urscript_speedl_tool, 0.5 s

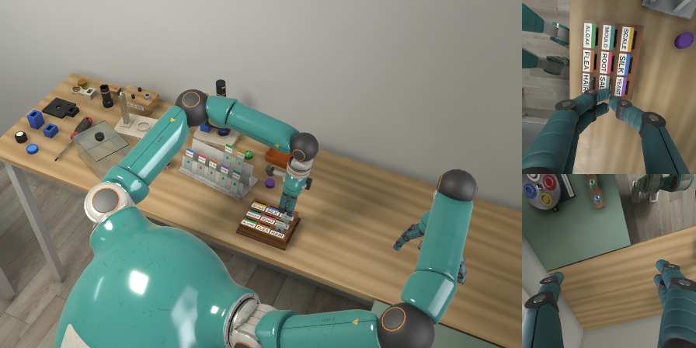R 378 1060 745, 0 100 0, -77 0 63, 126, tips 0 -75 146, 12 74 147, -12 74 147. L 84 1234 1036, -12 99 0, 37 4 93, 0, tips 0 6 144, 12 -5 146, -12 -7 146. Base. Camera 2140, 1 73 69, 100 -1 0

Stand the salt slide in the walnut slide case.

speedl(in_tool([0.000, 0.000, 0.000, 0.00, 0.00, 0.00]), a=5) # right
rq_move(0) # right
set_thumb([0.000, 0.000, 0.000]) # right
set_index([0.000, 0.000, 0.000]) # right
set_middle([0.000, 0.000, 0.000]) # right
speedl(in_tool([0.014, 0.001, 0.032, 0.01, -0.18, 0.01]), a=5) # left
rq_move(255) # left
set_thumb([0.000, 0.000, 0.000]) # left
set_index([0.000, 0.000, 0.000]) # left
set_middle([0.000, 0.000, 0.000]) # left
set_base([0.000, 0.000, 0.000])
